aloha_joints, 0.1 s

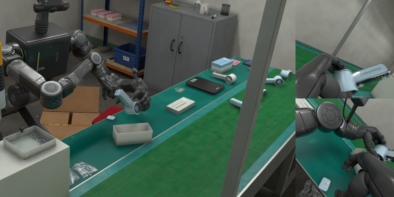R joints 84 0 -78 106 40 -98 77, 426 141 120, 0 3 -100, 95 32 1, 53, tips 15 13 124, 24 81 126, 6 81 125, -10 40 66, -22 39 60. L joints 36 29 -17 97 93 -35 19, 597 106 176, 11 -98 -18, -96 -5 -28, 49, tips 8 -15 124, 20 -79 125, 5 -80 126, -12 -81 122, -27 -74 109. Torso joints 172. Camera 1546 -1152 965, -51 74 -43, 79 61 10
[0.628, 0.504, -0.292, 1.690, 1.626, -0.612, 0.333, 0.51, 0.008, -0.015, 0.124, 0.020, -0.079, 0.125, 0.005, -0.080, 0.126, -0.012, -0.081, 0.122, -0.027, -0.074, 0.109, 1.474, -0.003, -1.358, 1.858, 0.701, -1.711, 1.346, 0.56, 0.015, 0.013, 0.124, 0.024, 0.081, 0.126, 0.006, 0.081, 0.125, -0.010, 0.040, 0.066, -0.022, 0.039, 0.060, 0.172]

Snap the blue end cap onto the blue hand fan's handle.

[0.627, 0.503, -0.293, 1.689, 1.626, -0.612, 0.331, 0.35, 0.017, -0.067, 0.102, 0.020, -0.049, 0.117, 0.004, -0.062, 0.121, -0.011, -0.073, 0.121, -0.027, -0.074, 0.109, 1.470, -0.026, -1.456, 1.819, 0.678, -1.639, 1.367, 0.56, 0.015, 0.013, 0.124, 0.024, 0.081, 0.126, 0.006, 0.081, 0.125, -0.010, 0.040, 0.066, -0.021, 0.039, 0.059, 0.173]
